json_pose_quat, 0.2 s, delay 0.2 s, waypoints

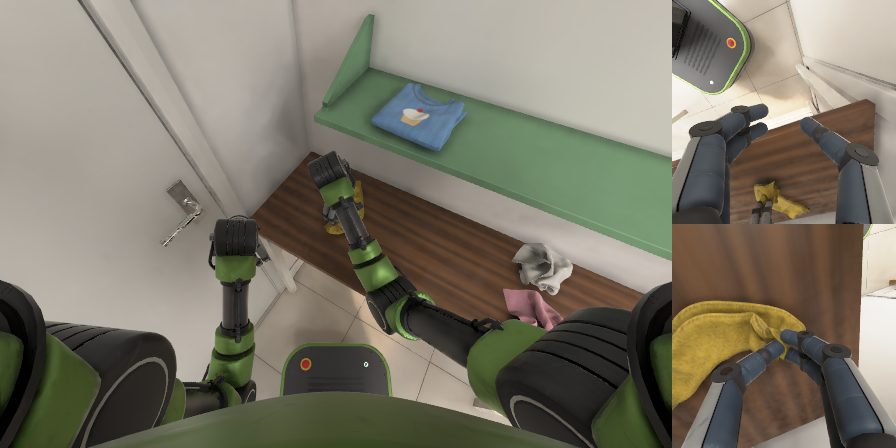R 534 7 858, -17 14 -98, -74 64 22, 0, tips 0 -8 145, 12 5 146, -12 6 147. L 412 227 877, 7 -4 -100, 83 55 4, 34, tips 0 26 145, 12 -25 146, -12 -25 146. Base. Camera 101 1 1531, 52 0 -85, 0 -100 0
{"right": {"position": [0.534, 0.007, 0.858], "rotation": [0.046, 0.412, -0.904, -0.099], "gripper": 0.000, "thumb": [0.000, -0.008, 0.145], "index": [0.012, 0.005, 0.146], "middle": [-0.012, 0.006, 0.147]}, "left": {"position": [0.412, 0.227, 0.877], "rotation": [0.043, 0.474, 0.880, -0.001], "gripper": 0.034, "thumb": [0.000, 0.026, 0.145], "index": [0.012, -0.025, 0.146], "middle": [-0.012, -0.025, 0.146]}, "base": [0.000, 0.000, 0.000]}

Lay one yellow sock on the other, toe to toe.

{"right": {"position": [0.551, -0.009, 0.858], "rotation": [0.087, 0.450, -0.874, -0.165], "thumb": [0.000, 0.016, 0.132], "index": [0.012, -0.012, 0.137], "middle": [-0.012, -0.015, 0.137]}, "left": {"rotation": [0.038, 0.473, 0.880, -0.003], "gripper": 0.035, "thumb": [0.000, 0.027, 0.145]}, "base": [0.000, 0.000, 0.002]}
